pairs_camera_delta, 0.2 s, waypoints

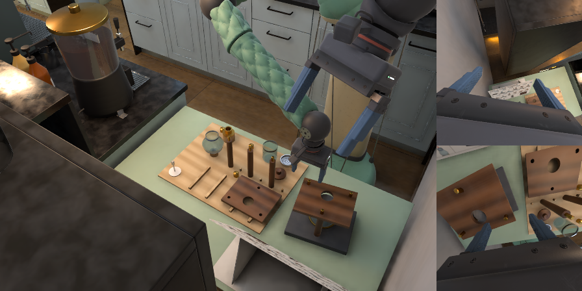R 289 90 1228, 6 69 72, -83 -36 43, 81. L 147 -31 562, -44 82 38, -49 -56 67, 110. Camera 1164, -7 -69 -72

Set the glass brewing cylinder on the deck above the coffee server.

R: position x=-20 y=-35 z=+36 rotation rx=+0.7 ry=+6.2 rz=+6.4 grip=-3 | L: position x=+0 y=+0 z=+0 rotation rx=+0.4 ry=-0.2 rz=-0.4
